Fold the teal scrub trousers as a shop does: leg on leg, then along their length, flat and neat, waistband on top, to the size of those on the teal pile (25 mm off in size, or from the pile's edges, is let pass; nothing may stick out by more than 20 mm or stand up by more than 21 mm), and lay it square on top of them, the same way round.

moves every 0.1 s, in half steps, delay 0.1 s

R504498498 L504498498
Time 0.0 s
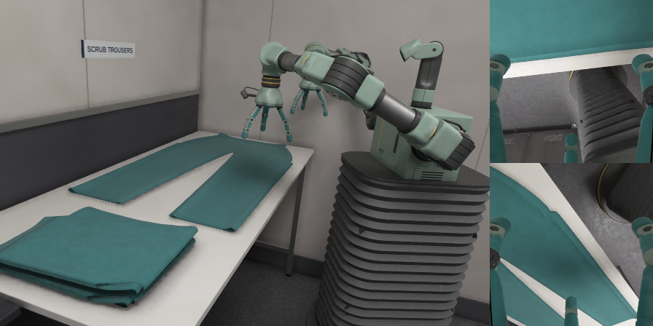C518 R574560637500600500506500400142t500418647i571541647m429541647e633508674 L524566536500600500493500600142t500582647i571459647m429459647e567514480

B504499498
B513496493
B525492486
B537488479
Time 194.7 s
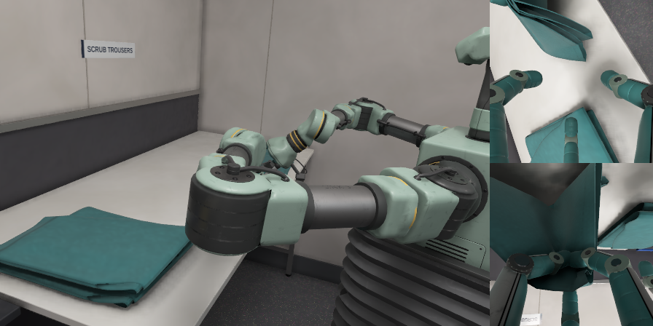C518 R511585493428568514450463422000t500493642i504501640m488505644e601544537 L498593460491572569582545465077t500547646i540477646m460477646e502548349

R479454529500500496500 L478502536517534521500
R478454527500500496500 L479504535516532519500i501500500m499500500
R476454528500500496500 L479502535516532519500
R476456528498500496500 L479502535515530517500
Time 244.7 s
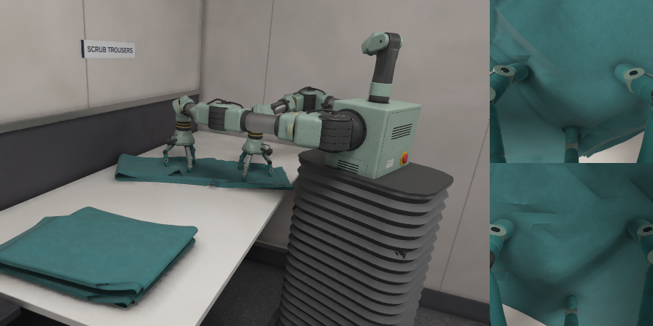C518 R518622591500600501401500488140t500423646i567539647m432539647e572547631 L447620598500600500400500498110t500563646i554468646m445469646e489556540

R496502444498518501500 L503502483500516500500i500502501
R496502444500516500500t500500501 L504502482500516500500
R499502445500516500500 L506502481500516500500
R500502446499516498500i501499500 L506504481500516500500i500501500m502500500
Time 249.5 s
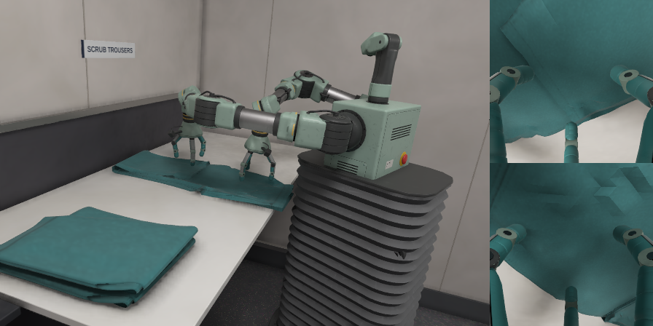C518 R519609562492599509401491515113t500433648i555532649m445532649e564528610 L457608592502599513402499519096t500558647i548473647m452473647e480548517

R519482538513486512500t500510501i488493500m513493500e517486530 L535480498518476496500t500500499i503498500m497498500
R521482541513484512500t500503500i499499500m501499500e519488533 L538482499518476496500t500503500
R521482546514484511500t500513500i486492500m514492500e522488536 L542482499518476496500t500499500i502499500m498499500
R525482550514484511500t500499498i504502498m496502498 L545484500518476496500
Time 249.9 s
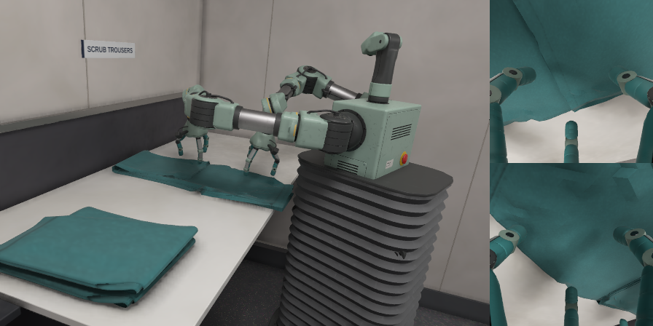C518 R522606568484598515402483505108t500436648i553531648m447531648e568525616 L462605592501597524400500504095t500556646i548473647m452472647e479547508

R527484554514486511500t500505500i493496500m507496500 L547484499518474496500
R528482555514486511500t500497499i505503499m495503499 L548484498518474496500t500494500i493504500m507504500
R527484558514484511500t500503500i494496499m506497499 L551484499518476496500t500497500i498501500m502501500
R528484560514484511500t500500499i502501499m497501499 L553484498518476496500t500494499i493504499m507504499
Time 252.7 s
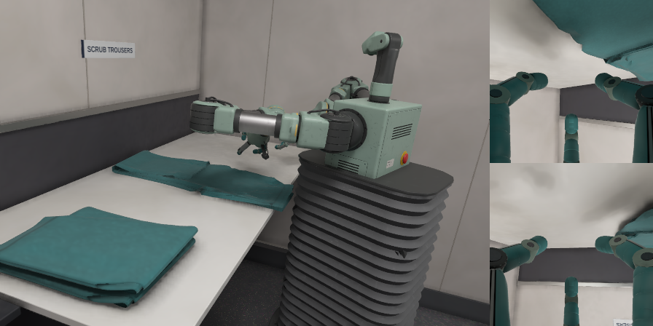C518 R546595629432565534433462436063t500460647i534520646m466520646e626535662 L511595593464565568439538431064t500540646i534480647m466480647e478551509

R502498499
hold
hold
hold
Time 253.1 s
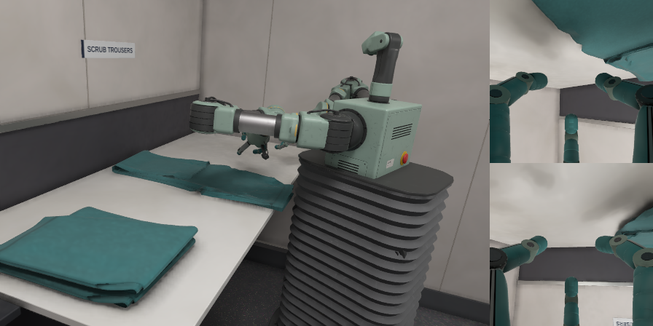C518 R546595629431564534433462436063t500460647i534520646m466520646e626535662 L511595593464565568439538431064t500540646i534480647m466480647e478551509

L502498499
R501498497
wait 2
R502498499 B497500502
B490499508
B478497518
L506494495 B465496528
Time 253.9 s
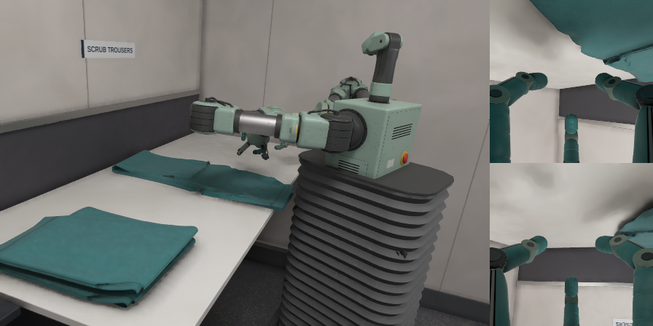C518 R546595627431564533434462436063t500460647i534520646m466520646e626535660 L511595591464565567440538430064t500540646i534480647m466480647e482551504

B454494536
B445493543
B438491549
B433490554
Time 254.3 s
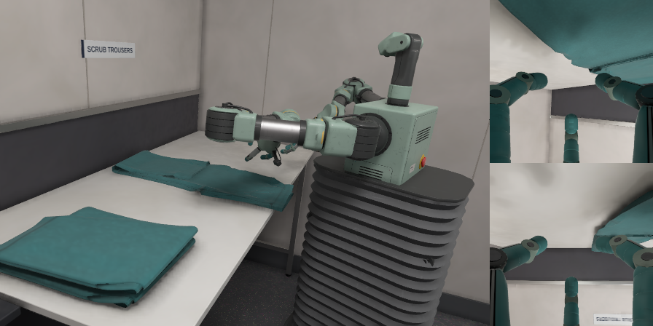C518 R552595608428564526441462429063t500460647i534520646m466520646e628535648 L522595568457565563447538424064t500540646i534480647m466480647e503551476

B430489556
B429489557
B431490555
B435491552
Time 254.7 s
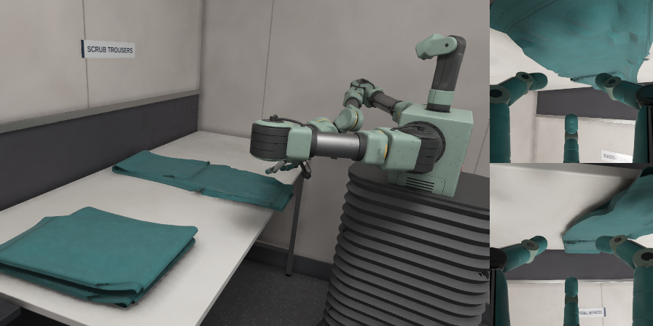C518 R564595581425564514453462421063t500460647i534520646m466520646e633535633 L540595537447565555459538417064t500540646i534480647m466480647e536551444

B442492547
B450493540
B460495532
B471496523
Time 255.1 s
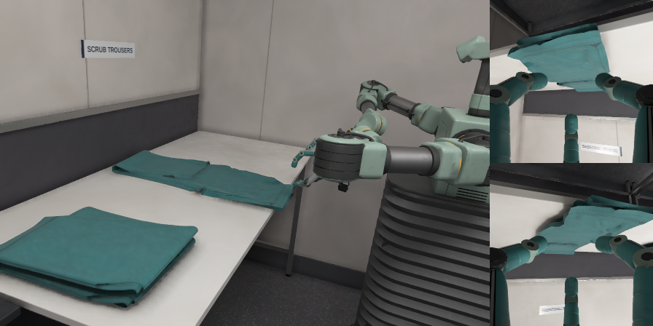C518 R576595561423564505463462415063t500460647i534520646m466520646e637535623 L558595515441564549470538413064t500540646i534480647m466480647e563551423

B483498514
R498500501
hold
hold
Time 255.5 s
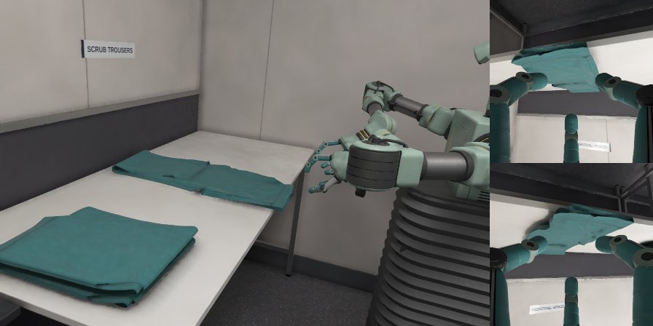C518 R580595557423564502466462414063t500460647i534520646m466520646e639536621 L564595509439565546473538412064t500540646i534480647m466480647e570551419

hold
hold
hold
hold
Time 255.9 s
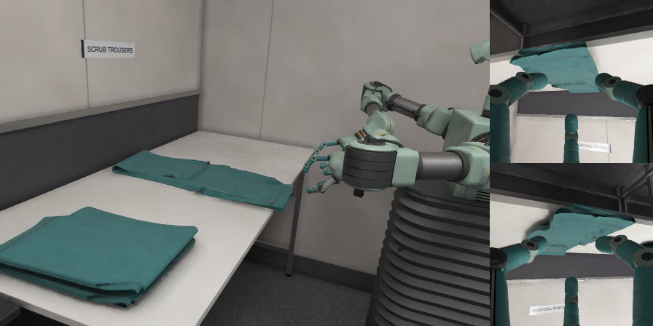C518 R580595557423564502466462414063t500460647i534520646m466520646e639535621 L563595509439565546473538412064t500540646i534480647m466480647e569551419

hold
hold
hold
hold
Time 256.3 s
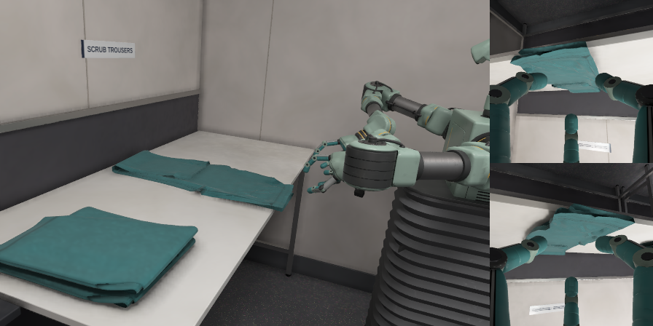C518 R580595557423564502466462414063t500460647i534520646m466520646e639535620 L563595510439565546473538412064t500540646i534480647m466480647e569551419

R499508498500500504500m499500500 L500508500502500504500i501500500m499500500
R495522498501498506500t500499500i501500500m499501500 L494522501504502504500t500501500i501499500
R487540497500498509500 L489540501506502508500
R483548497500498509500i501501500m499501500 L485548501506502508500t500502500i501499500m499499500
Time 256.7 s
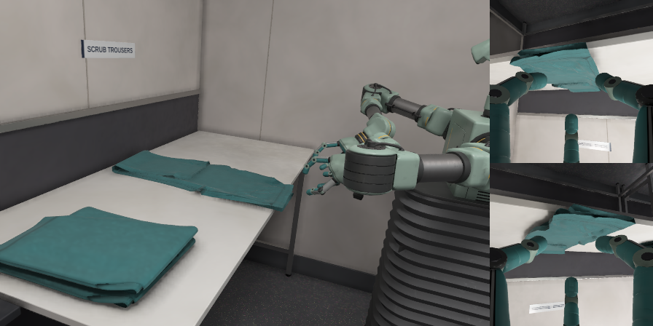C518 R579598557421562501468461414065t500459647i535520646m465520646e638540621 L562598510438562548472539413065t500540646i535480647m465480647e570556418

R482556496500498509500t500499500i501501500 L483554502506502508500t500501500
R480558496500498509500t500499500i501501500m499500500 L481558503506502508500t500501500m499499500
R480562496501498511500 L481562503506502508500i501500500
R477562498499498512500t500499500i501500500m499501500e494566492 L480564505506502508500t500501500m499499500
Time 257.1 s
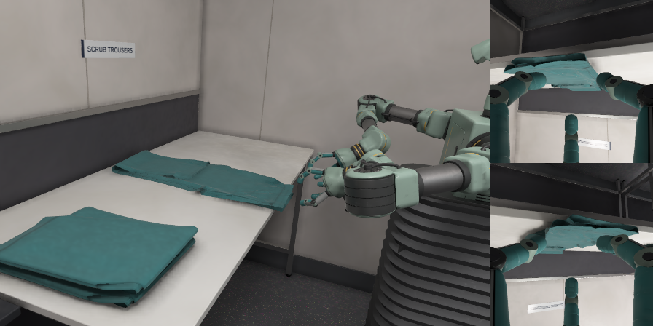C518 R575608556418558501471459413066t500459647i536521646m464521646e636552621 L558608510436558551469541414067t500541646i536479647m464479647e572567415

R476562496499498512500 L480562505506502508500
R476558496498498510500t500499500i501501500m498501500 L479558506506502508500t500501500i501499500m499499500
R476550496500498509500t500499500i501501500 L479550504506502508500t500501500e513536494
R477542498500498509500 L479542506506502508500m499500500e509528496
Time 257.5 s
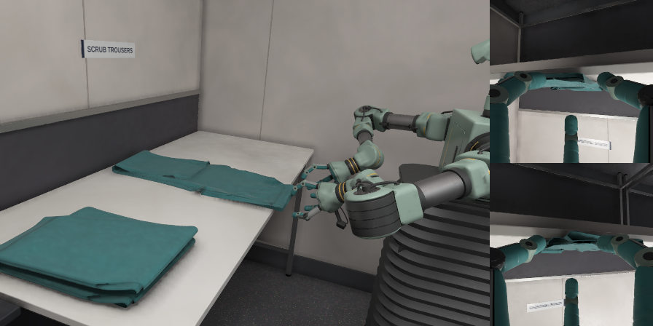C518 R570619556415553499474457413069t500458647i536521646m463521646e635563619 L554619512434553553466543416069t500542646i536479647m463479647e574576414

R476534501 L479534508e505520502
R478530500 L480530510e502516508
R476524501 L479524513501500502500e497508513
R476522501 L480520514e496508515
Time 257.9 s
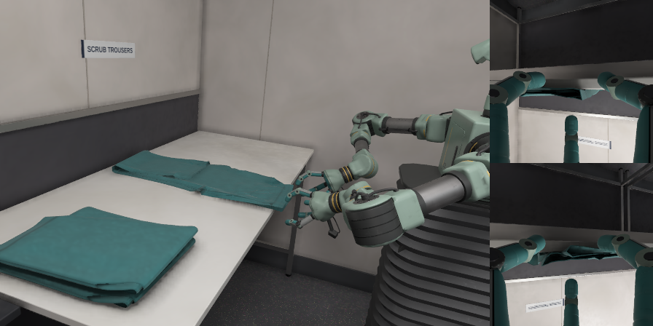C518 R565625556414550499476457413069t500457647i537522646m463522646e634567618 L550625513433550555465543417069t500543646i537479647m463479647e575579414

R474514502 L479514517
R472510503 L479510520
R470504502 L475504521
R465500502 L472500521
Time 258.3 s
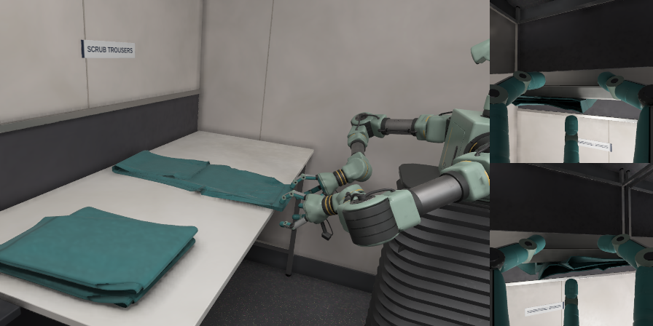C518 R560628556414550499476457413069t500457647i537522646m463522646e632568616 L546628517433550555465543417069t500543646i537479647m463479647e574580418

R462496501 L469496522
R461494502e482484487 L469496522
R465494502e481484485 L471496521
R470496504 L477496516
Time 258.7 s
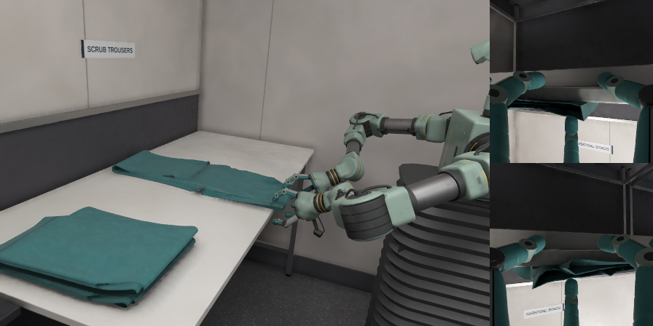C518 R553628556413550499476457413069t500457646i537522646m463522646e629565614 L541628521433550555464543417069t500543646i537479647m463479647e573579421

R483498502 L487496509
hold
hold
R502496499
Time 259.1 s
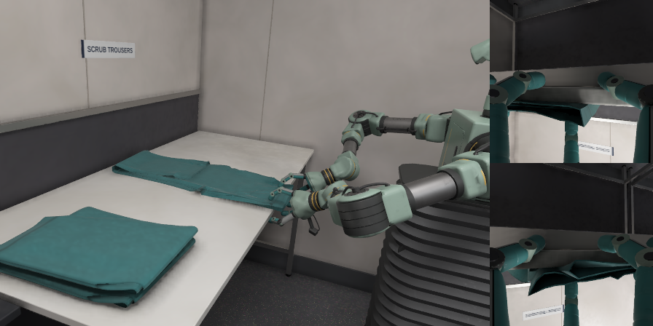C518 R551628557414550499476457413070t500457647i537522646m463522646e629565613 L539627522433550555465543417069t500543646i537479647m463479647e572579422

hold
Rt500503500i498499500m503499500 Lt500497500i498501500m502501500
R503498496t500506499i493495499m507496499 L503498501t500494500i493504499m508504499
Rt500514497i483490496m517490496 Lt500486497i483510495m517510495
R503498492t500525492i471483488m529483488 L504498503t500476493i471517488m529517488
R501496493t500527490i469482485m530482485 L505496502t500473490i469518485m530518485
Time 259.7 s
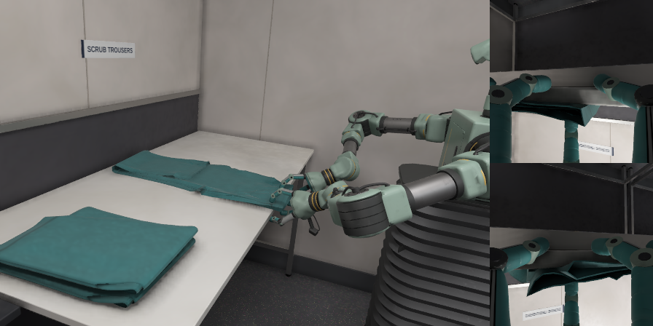C518 R551628556414550499476457413038t500469644i521512643m477513643e628565613 L539628522433550555465543417039t500533645i521488642m478487643e572579422

R502494490t500518495i484491493m517490493 L506494504t500482494i484509494m517510493
R502498490t500491504i514508509m491505506 L504498504t500506503i517490509m491495505
R501498488t500491505i525515513m489507507 L504500504t500509505i526485513m488494507
R501500488t500495504i520512510m491506506 L504500504t500505504i520488509m491495505
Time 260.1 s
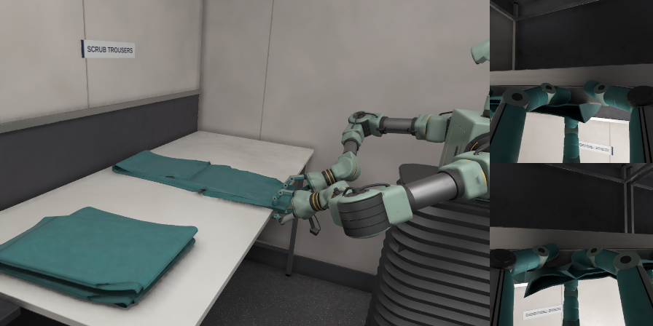C518 R551627555413550499476456413036t500471645i519511644m476513645e628566612 L540627522433550555465544417036t500527644i520488644m476486645e572579423

R499502494i507504502m497502502 L502502504t500502501i498501501m502501500
R501500493t500504501i496498500m504498500 L502500504t500494498i484509495m513507496
Rt500506498i493496497m507496497 L506498504t500483493i471517486m525514488
R504494494t500513495i484491494m516491494 L508494503t500480492i473516484m526515486
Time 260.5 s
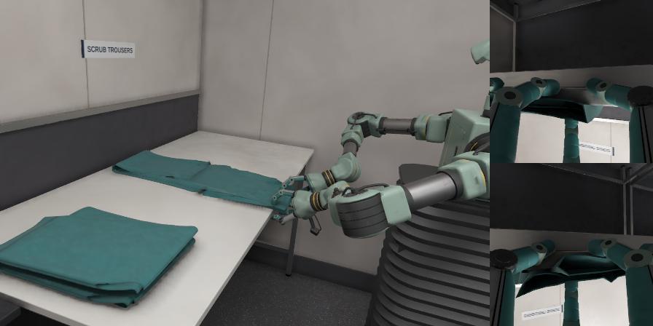C518 R551628554414550499476457413041t500471648i524514647m475514647e627566611 L540628523433550555465543417026t500524644i512493642m479488645e572580423

R504492496t500523490i474485486m527485486 L508496503t500476488i473516480m533518478
R504492496t500523489i474485484m528484483 L508492503t500476488i484509489m531517480
R506490495t500527485i476486482m533481477 L509490504t500475487m532517479
R506488495t500526486i486492491m532481478 L509488504i492501496e494486505
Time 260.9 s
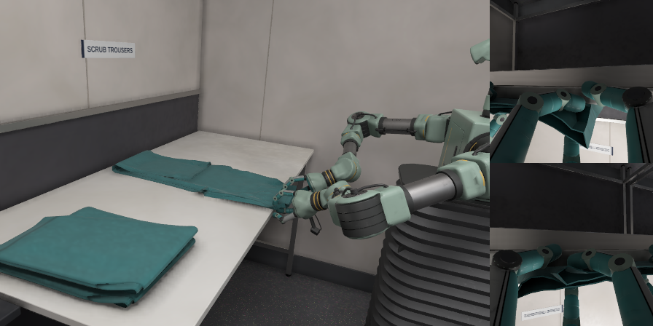C518 R551628553414550499475456414014t500479645i500499634m481511644e627566611 L540628523433550555466544417019t500522644i494507631m481489643e572580423

R506484495t500527485m533481477 L510484506t500475486m532519478
R505482493i493499497m533481478 L510482506t500474486i493500497m532518479
R505480493t500528484i492499496m534480477 L510480506t500473485i492501496m532518479
R505476493i493500496m533481477 L509478504
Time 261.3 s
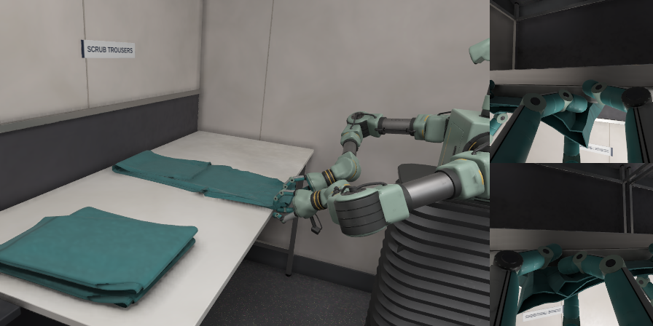C518 R551628553414551499475455414017t500478646i497494633m481510644e627566611 L540627523433550555466545417020t500524646i494508632m483491643e572578423

R505474493t500530483i492499495m534481476 L507476505t500470483i491501494m532518478
R505472493t500530483m533481477 L507476505t500470483i492500495m531517479
Rt500531482m534481476 L507474505t500469483m532518479
R504470496t500534479i489498492m536480472 L507472505t500466480i492500494m534519475
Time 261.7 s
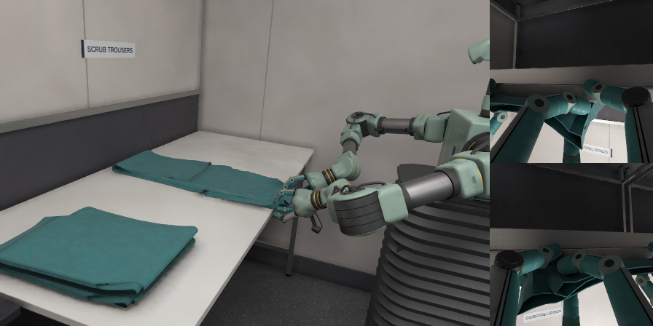C518 R551627553414552498474455415018t500477647i496493632m482509644e627565612 L541627523434551555467546418022t500525647i489510629m485491643e572578423

Rt500535479m537480472 Lt500465479i493500495m534519474
Rt500535478i489498492 Lt500464478m533519474
Rt500536478m536479472 Lt500463478i496499499m533519474
R504472494i492500495m536479472
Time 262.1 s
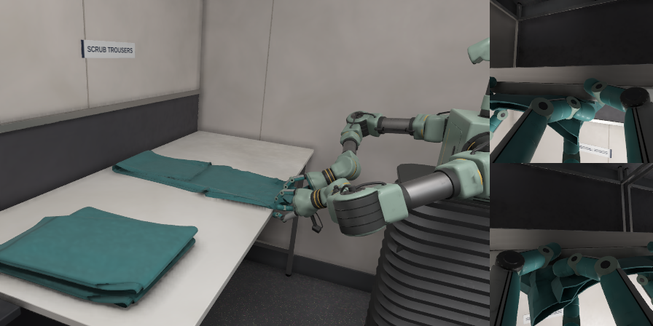C518 R551627553415552498474454415020t500477647i491490629m484509644e628565612 L541627523434551555467546418024t500525648i484511625m487492643e572578423

Ri493501496 Lt500462476m534520473
Rt500537476i494502497 Lt500467479i494500499m526518479
Rt500538476m535479472 Lt500477486i496499502m521519483
Ri495502498m535479472 Lt500477486i496498502m520521482
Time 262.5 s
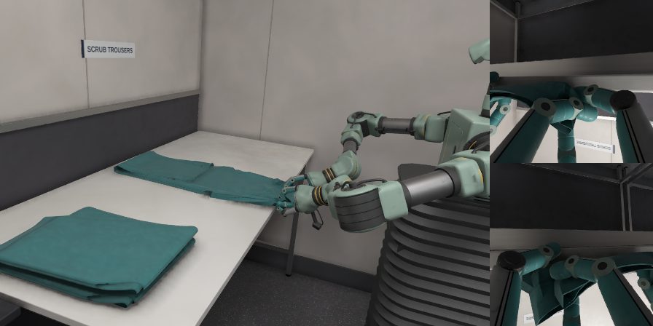C518 R551627553414551497475454415021t500477648i490489628m485509643e628565612 L541624524433550555465544417012t500507642i482514625m506490638e571577424

Lt500474484i492500498m521525478
Rt500538475i494502497m536478471 L504496494t500474483i492501496m520526477
Rt500539475 L505496493t500475484i492502496m518527478
Lt500476484m514527480
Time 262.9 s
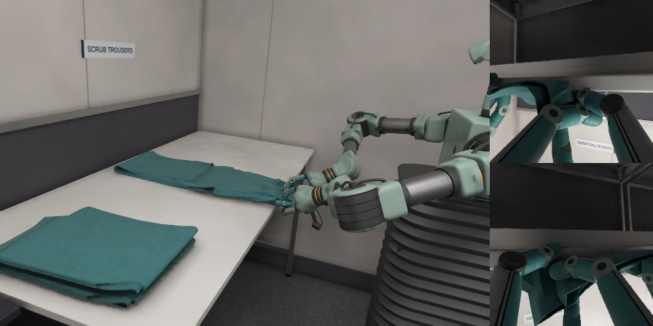C518 R551627553414551497475454415021t500477649i487489627m486509643e628565612 L541624524433550555465543417023t500496640i474516621m523497628e571577424

Li498500501m506520490
R502474495i497501500m536478471 Lt500482487i500498503m501515497
Lm501515495
Rt500540474i497501499m536478470 Lt500482486i501497502m502516493
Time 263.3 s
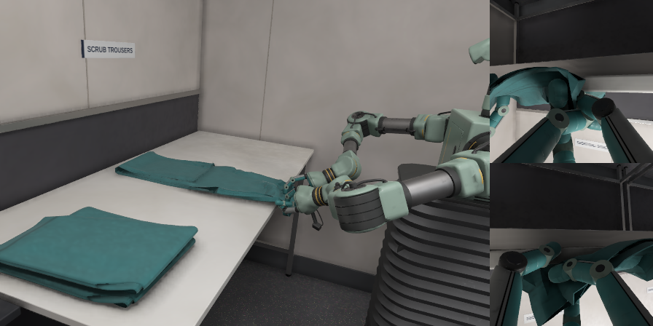C518 R552627553414551497475453415022t500477649i485489627m486509644e628565612 L541624524433550555465543417030t500492640i471519620m527501627e571577424

Rt500541474i497501498m537478470 Lm503516491
Rt500541473 Lt500481485
Rm537478469 Lt500481484
Rt500541473i497501499 Li502497504
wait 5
Rm537477469
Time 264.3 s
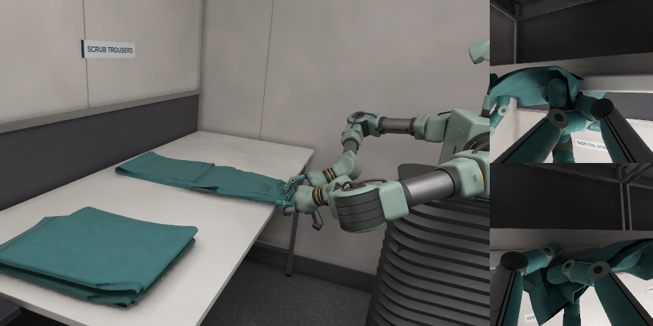C518 R552627553414551497475453415023t500477649i484488626m486509644e628565612 L541624524433550555465543417031t500491641i471518619m528500627e571577424

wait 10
Lm502517491
hold
hold
hold
hold
hold
hold
hold
hold
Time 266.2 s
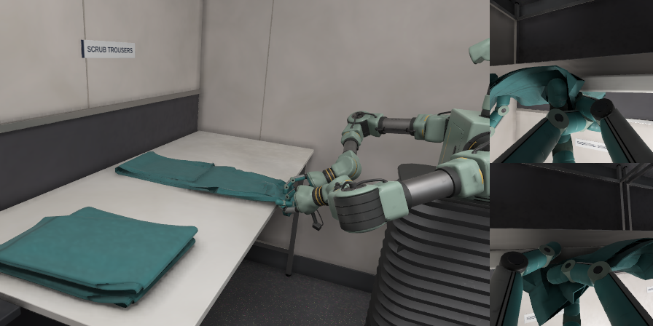C518 R552627553414551497475453415023t500477649i484488626m486509644e628565612 L541624524433550555465543417031t500491641i471518619m528500627e571577424

R503484496t500539475i500502501m535479472 L505496497t500485488i505496507m501514493
R504492496t500528485i511509510m524485486 L507496496t500493494i514491515m493509503
R507494496t500508495i528519518m503497499e490498489 L511496495t500511503i528482523m474498515
R507496496t500504497i530520518m498500502e487492488 L513496494t500514507i532480527m470497519
Rt500497497i535523515m492503502e488490490 L511498495t500520505i537477524m460492518
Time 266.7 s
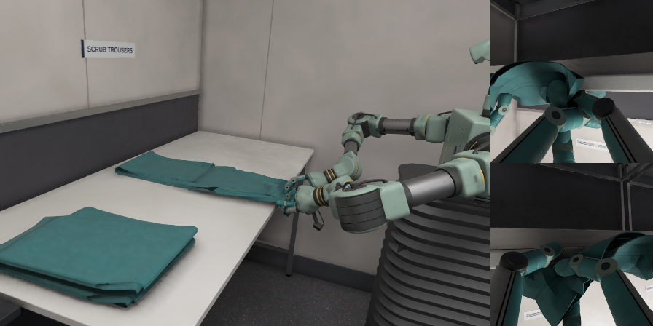C518 R552626553413549498476455414008t500484646i503499639m487510645e628566612 L543624523433550555464543417011t500503645i483512631m517495636e572577423

R504502498t500491501i529520509m489503502 Lt500524500i538476516m453490512
Ri523516504m490503501 Lt500525496i545472510m453489504
Ri514510501m495501500 Lt500514498i543473507m460495499
Ri506505500m500500499 Lt500501499i530481500m489498499
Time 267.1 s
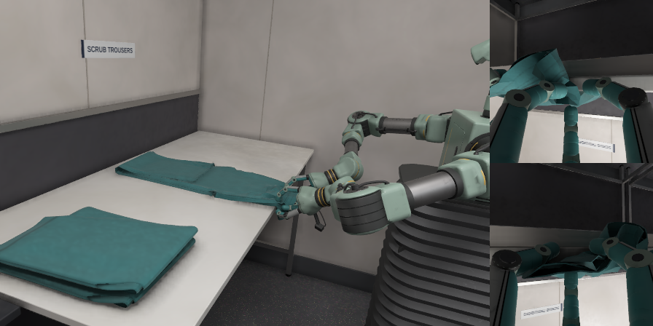C518 R553627553414550499476457413045t500475647i534520648m476513647e627565611 L543624523433550555465543417055t500530645i531482646m463484646e572577423

Rt500504499i494496498m506497498 Lt500495501i517489499m509503500
Rt500511496i480488494m515492494 Li498501501m516504501
Rt500519492i469482487m524487488 Li484510501m513503500
Rt500520490i470482484m525486484 Li482512501m507502500
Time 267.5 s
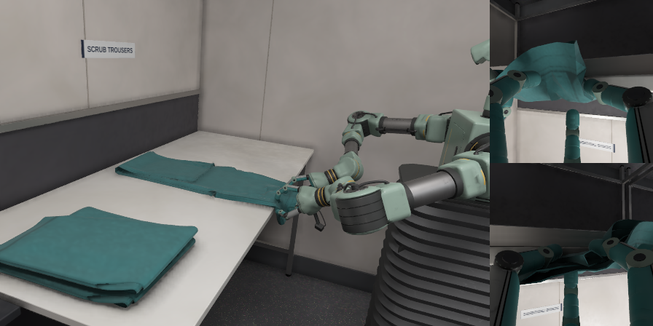C518 R553627553413550499476457413016t500485643i518510643m488506642e627565611 L543624523433550555465543417046t500525646i535479647m476487647e572577423

Rt500510496i485491493m514493493 Li486509500
Rt500503499i497498500m506497498
Rt500500501i501501502m502499501 Lt500493498i494503497m508504497
Rt500499502i502502503m500500502 Lt500500501i499501500m501500500
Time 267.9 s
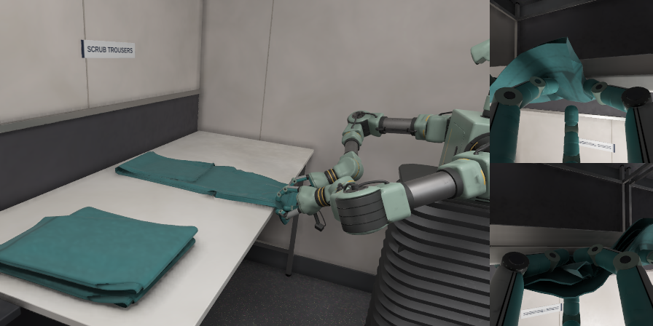C518 R553627553413550499476457413007t500488643i512506642m491505642e627565611 L543624523433550555465543417031t500523646i521488646m480488646e572577423

Rt500499502i502503503m499500502 Lt500503500i501499500m498499500
Rt500497501i503503502m496502502 L504498500t500505501
Rt500491502i506505503m491505503
Rt500488502i508506502m487507503
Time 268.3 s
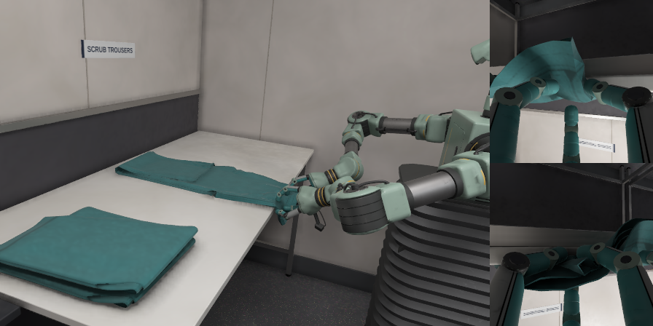C518 R553627553414550499476457413016t500484645i516508645m488507644e627565611 L543624523433550555465543417035t500526647i522487646m478488646e572578423

Ri508505502m488506503 L502498499
Ri505503501m490505502
Rt500498500m496502501
Ri500501500m500501500
